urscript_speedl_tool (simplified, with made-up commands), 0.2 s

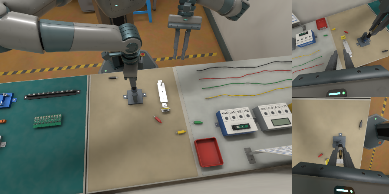R -48 625 373, 0 100 1, 2 -1 100, 20. L 158 568 473, -4 82 -57, -100 0 7, 24. Base. Camera 777, 1 90 43, 100 -1 0

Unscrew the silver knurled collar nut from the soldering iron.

right: speedl(in_tool([0.002, -0.002, -0.007, 0.03, 0.01, 1.22]), a=5)
right: rq_move(186)
left: speedl(in_tool([0.000, 0.000, 0.000, 0.00, 0.00, 0.00]), a=5)
left: rq_move(206)
set_base([0.000, 0.000, 0.00])
